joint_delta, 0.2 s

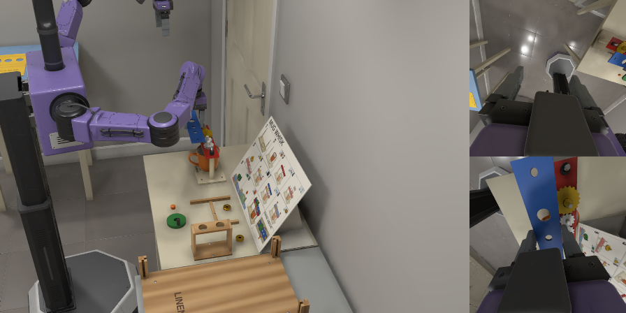R joints 90 34 95 97 -50 -116 19, 503 -99 207, 0 0 -100, 99 -12 0, 51. L joints 151 44 45 84 -8 -124 69, 499 309 433, 0 0 -100, 0 -100 0, 94. Torso joints 828. Base. Camera 35 -1701 1227, 30 76 -57, 93 -35 3

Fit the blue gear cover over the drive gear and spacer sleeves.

R498474503428494496456486 L500500500499500500500500 B500500500
